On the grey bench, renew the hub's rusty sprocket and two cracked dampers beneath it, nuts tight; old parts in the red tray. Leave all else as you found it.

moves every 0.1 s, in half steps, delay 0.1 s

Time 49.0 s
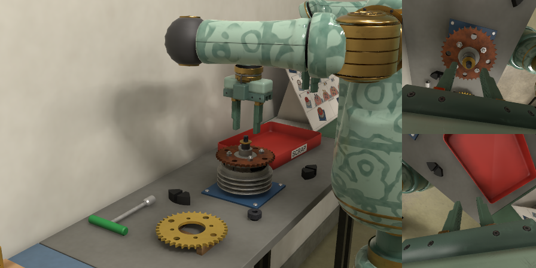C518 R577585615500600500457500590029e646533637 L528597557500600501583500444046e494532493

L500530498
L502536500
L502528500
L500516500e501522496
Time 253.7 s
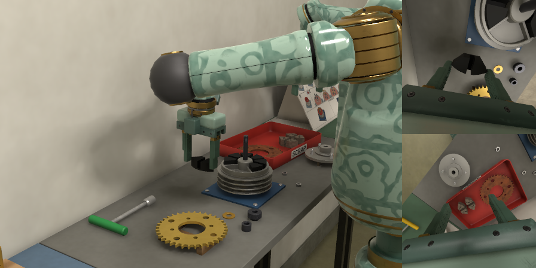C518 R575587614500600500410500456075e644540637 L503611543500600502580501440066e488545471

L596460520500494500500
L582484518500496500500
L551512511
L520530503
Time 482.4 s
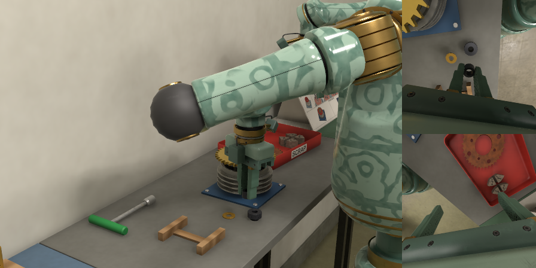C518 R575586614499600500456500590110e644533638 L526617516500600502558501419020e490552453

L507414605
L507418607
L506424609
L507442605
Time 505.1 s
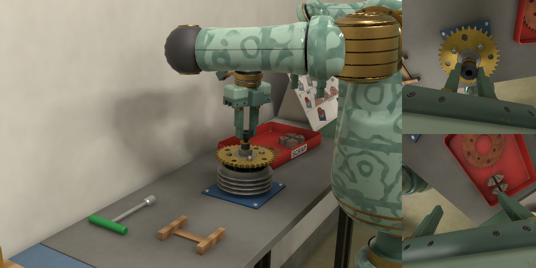C518 R575586614499600500456500590110e644533638 L528600557501600501591499542030e494536493

L502500498500620500500
L502500498500620500500e505538495
L502500498500620500500
L502500498500620500500
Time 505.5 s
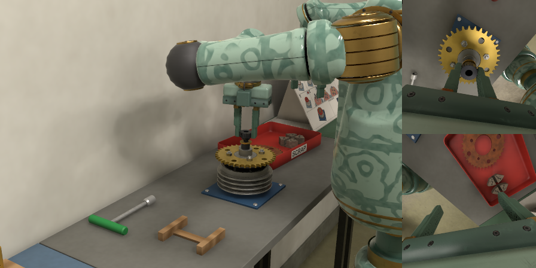C518 R575586614499600500456500590110e644533638 L528600557501600501590500457030e494543492

L502500498500620500500e508536499
L502502498500620500500
L502502498500620500500
L502502498500618500500e512534500
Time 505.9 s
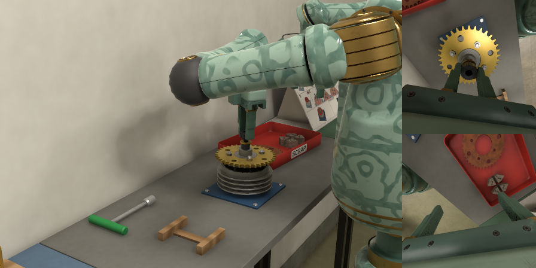C518 R575586614499600500456500590110e644533638 L528600557501600501525501403030e496550491

L502502498500618500500
L502502498500618500500
L502502498500620500500e516538501
L502502498500620500500
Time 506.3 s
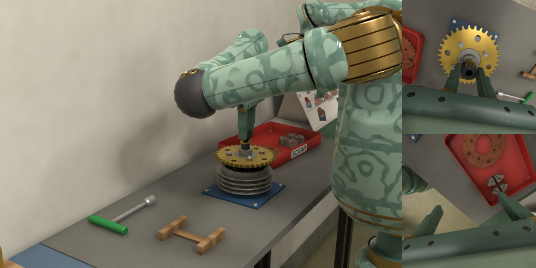C518 R575586614499600500456500590110e644533638 L528600557501600501443501418030e498557491

L502502498500620500500
L502502500500620500500e522538504
L502502500500620500500e518530503
L502502500500620500500e510518502
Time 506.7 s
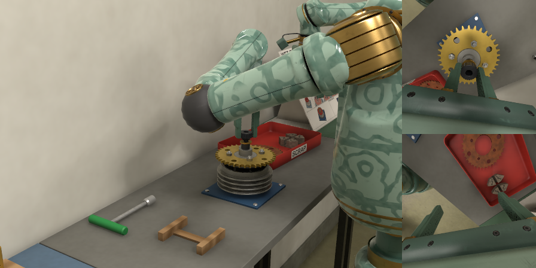C518 R575586614499600500456500590110e644533638 L528600557501600501400501492030e501564491

L502502500500612500500e504506501
L502502500500572500500
hold
L502502498500504500500
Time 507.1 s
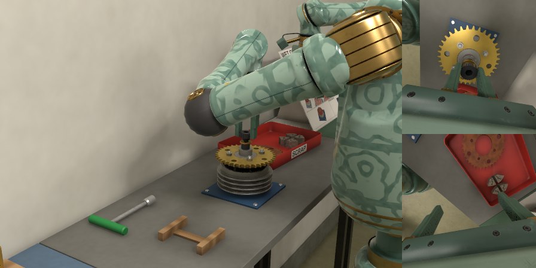C518 R575586614499600500456500590110e644533638 L528600557501600501415500553030e503566492

hold
L500498500
hold
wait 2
L500500500500500500510
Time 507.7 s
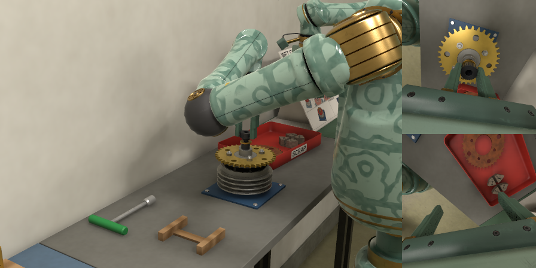C518 R575586614499600500456500590110e644533638 L528600557501600501416500554030e503566491

L500500500500500500509
L502500500500496500500
L502500498500460500500
L502502498500414500500
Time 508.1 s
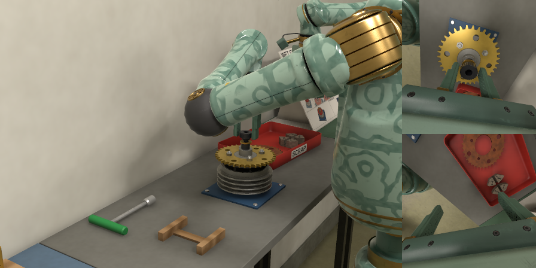C518 R575586614499600500456500590110e644533638 L528600557501600501413500550039e503566492

L502500498500388500500e484472497
L500500498500382500500
L500498500500380500500
L500498500500380500500e486468500
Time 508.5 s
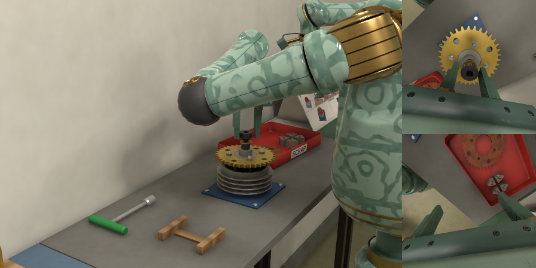C518 R575586614499600500456500590110e644533638 L529601557501600501401501483039e500560491

L500498500500382500500
L500498498500382500500
L498498498500382500500e490468500
L500498500500382500500
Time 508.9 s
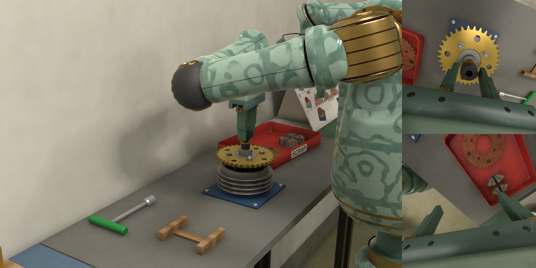C518 R575586614499600500456500590110e644533638 L529601557501600501459501409039e497553491

L500500500500382500500
L500498500500382500500e493470503
L500498498500380500500
L500498498500380500500
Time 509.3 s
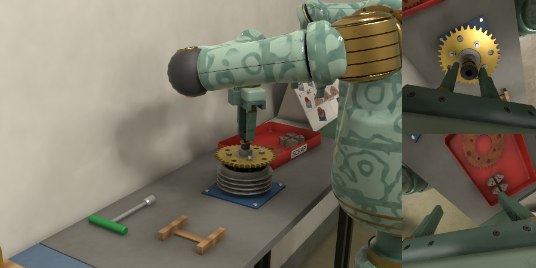C518 R575586614499600500456500590110e644533638 L528600557501600501544501410039e495546492

L500498500500382500500
L502498500500382500500e497472506
L502498500500382500500
L500498498500382500500
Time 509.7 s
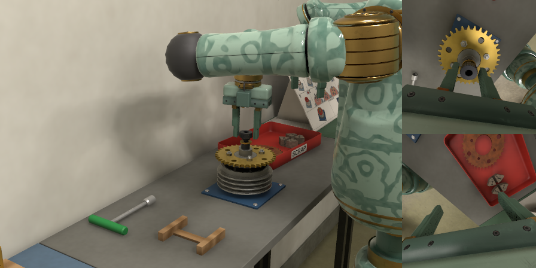C518 R575586614499600500456500590110e644533638 L529601557501600501597500476039e494539493

L500498498500382500500
L500498498500382500500
L500498500500380500500e501472504
L500498500500380498500
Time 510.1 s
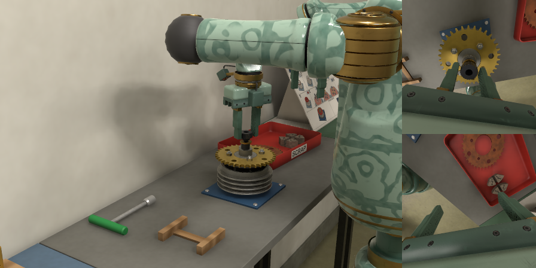C518 R575586614499600500456500590110e644533638 L528600557500600501581499559039e494531494

L500500500500382498500
L500500500500384500485
L500498500500420500500
L500498498500468500500
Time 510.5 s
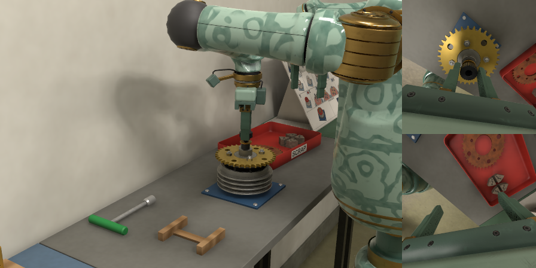C518 R575586614499600500456500590110e644533638 L528601557501600500511499599030e495525495

hold
L502498498500504500500
L502498498500540500500
L502498498500586500500
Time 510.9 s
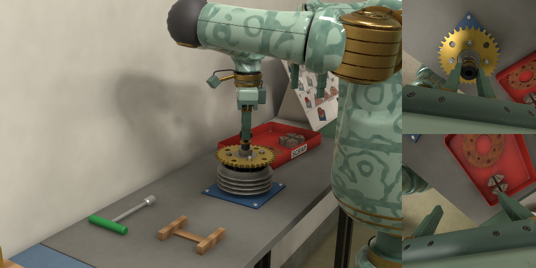C518 R575586614499600500456500590110e644533638 L528601557501600501508499600030e495524495

L502498498500612500500
L502498498500618500500e495540491
L502498498500618500500
L502498498500620500500
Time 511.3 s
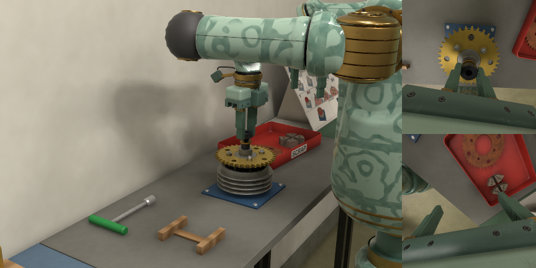C518 R575586614499600500456500590110e644533638 L528600557501600501577499564030e494530494

L500498498500618500500
L500500498500620500500
L500500498500620500500
L500500498500618500500e503538494
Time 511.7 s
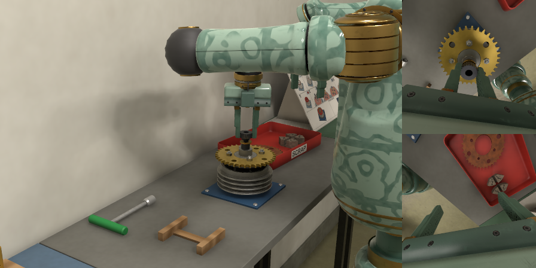C518 R575586614499600500456500590110e644533638 L528600557501600501598500482029e494537493

L500500498500620500500
L500500498500618500500
L500500498500618500500
L500500498500618500500e506534499
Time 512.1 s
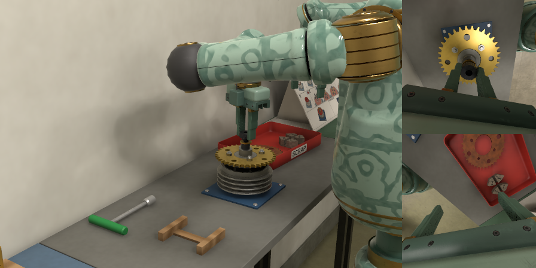C518 R575586614499600500456500590110e644533638 L528600557501600501558500419029e494544492

L500500498500618500500
L500500498500620500500
L500500498500620500500e512534500
L500500498500620500500
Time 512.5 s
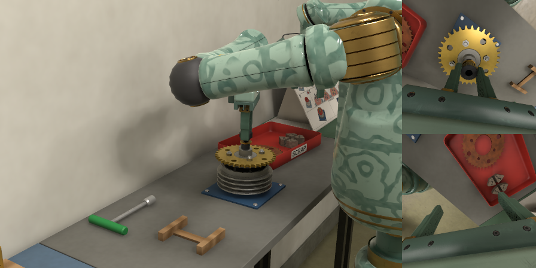C518 R575586614499600500456500590110e644533638 L528600557501600501465501406029e496551491

L500500498500618500500
L500500500500618500500e514534502
L502500500500618500500
L502500500500618500500
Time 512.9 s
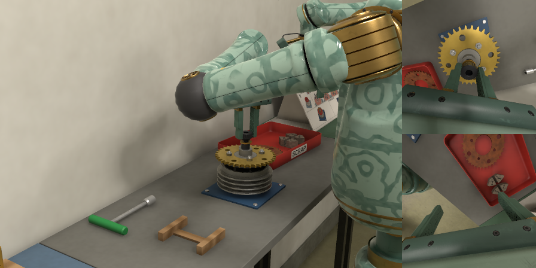C518 R575586614499600500456500590110e644533638 L528600557501600501406501466029e498558491

L502500500500620500500e518534501
L502500500500618500500
L502500500500580500500
L502500500500532500500
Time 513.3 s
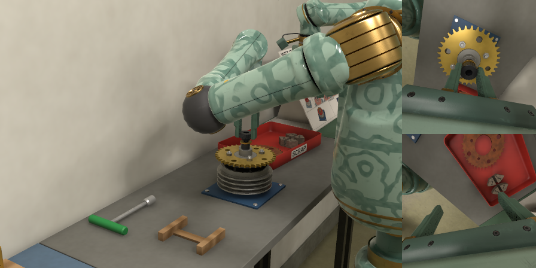C518 R575586614499600500456500590110e644533638 L528601557501600501409500541029e502565491

hold
hold
L502500500500500500510
hold
hold
